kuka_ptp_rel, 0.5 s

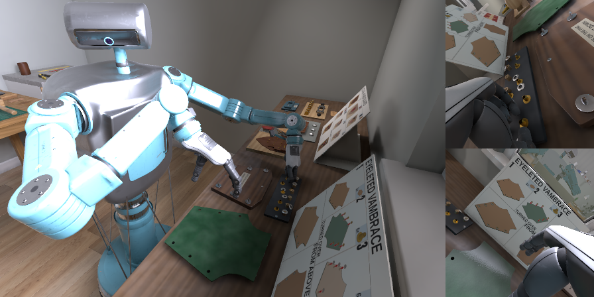R joints 90 39 -62 124 56 -104 71, 499 -143 203, 1 0 -100, 100 0 1, 96, tips 15 -12 123, 21 106 124, 4 106 125. L joints 67 30 -40 58 80 -76 -58, 625 233 11, 0 0 -100, -36 93 0, 12, tips 17 -28 106, 17 -66 107, 6 -43 75. Torso joints 230. Base. Camera 719 -563 569, -37 79 -49, 90 44 1

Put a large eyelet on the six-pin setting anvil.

R: PTP_REL {A1 0.00, A2 -0.03, A3 -0.02, A4 -0.08, A5 -0.02, A6 0.03, A7 -0.04}
L: PTP_REL {A1 -0.48, A2 -0.40, A3 0.00, A4 -1.01, A5 -0.12, A6 0.68, A7 -0.98}
L: GRIP(12.5)
